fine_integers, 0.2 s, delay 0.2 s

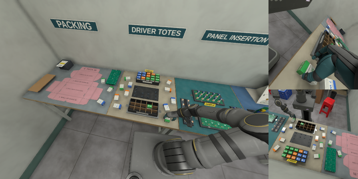R 314 -65 46, 0 0 -100, 16 99 0, 32, tips 12 9 104, 13 70 106, 5 36 62. Base. Camera 14 167 752, 62 7 -78, 12 -99 0
31353,-6531,4579,2582,31283,-44,3174,1244,872,10438,1289,6968,10552,513,3645,6201,0,0,0

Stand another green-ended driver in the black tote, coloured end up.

31301,-6513,2209,2588,31284,-43,2687,1244,1272,10438,1289,6768,10553,515,3647,6213,1,-1,0
